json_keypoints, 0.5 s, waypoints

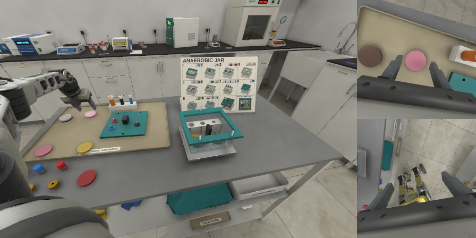R 331 -249 360, 0 0 -100, -29 -96 0, 110. L 387 763 55, 27 24 -93, 66 -75 0, 63. Base. Camera 115 43 452, 68 39 -62, 50 -86 0
{"right": {"points": [330.4, -249.0, 480.2, 349.7, -186.8, 360.3, 311.7, -311.1, 360.1]}, "left": {"points": [355.3, 734.3, 167.1, 414.9, 731.8, 55.0, 360.1, 793.9, 55.0]}, "base": [0.0, 0.0, 0.000]}

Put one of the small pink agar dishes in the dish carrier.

{"right": {"points": [330.3, -249.0, 479.9, 349.4, -187.0, 359.8, 311.4, -311.3, 359.9]}, "left": {"points": [357.7, 734.0, 147.3, 419.5, 727.7, 34.8, 359.4, 797.1, 35.4]}}
